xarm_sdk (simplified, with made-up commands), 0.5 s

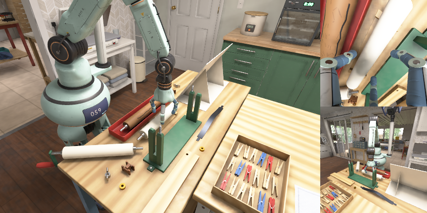R 394 142 67, 0 -1 -100, 100 -1 0, 89, tips 0 -53 146, 46 26 147, -46 26 147. Base. Camera 754 -429 598, -45 68 -58, 83 56 2
arm.set_servo_cartesian([394.4, 142.5, 66.7, -179.8, 0.3, 89.7])
arm.set_gripper_position(534)
arm.move_thumb(0.0, -52.5, 146.5)
arm.move_index(45.6, 26.2, 146.5)
arm.move_middle(-45.8, 26.2, 146.6)
base.move(0.0, 0.0, 0.0)

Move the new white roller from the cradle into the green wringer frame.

arm.set_servo_cartesian([395.0, 142.6, 35.6, -180.0, 0.3, 89.7])
arm.set_gripper_position(390)
arm.move_thumb(0.0, -39.9, 146.5)
arm.move_index(34.6, 20.2, 146.5)
arm.move_middle(-34.8, 20.2, 146.6)
base.move(-0.2, -0.1, 0.0)
